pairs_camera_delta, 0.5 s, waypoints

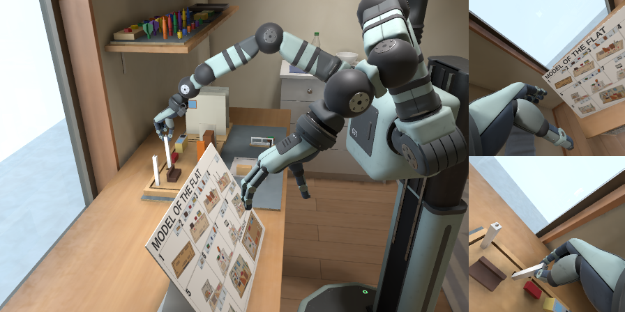R -234 -62 1317, 4 89 45, -98 -6 19, 2, tips 13 28 105, 13 48 106, 6 37 56, -8 35 50. L 70 66 642, 1 89 46, 99 -6 9, 81, tips 13 10 103, 18 -89 104, 3 -89 105, -11 -90 102. Base. Camera 1458, -1 -89 -46

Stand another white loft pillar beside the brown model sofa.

R: position x=-6 y=+2 z=+4 rotation rx=+0.0 ry=-0.1 rz=+0.4 grip=-2 thumb thumb_x=+1 thumb_y=+8 thumb_z=-2 index index_x=+2 index_y=-8 index_z=-2 middle middle_x=+0 middle_y=+0 middle_z=+0 ring ring_x=+0 ring_y=+0 ring_z=+0 | L: position x=+1 y=+0 z=+0 rotation rx=+0.0 ry=+0.0 rz=+0.1 | base forward=+0 left=+0 turn_left=+0.0
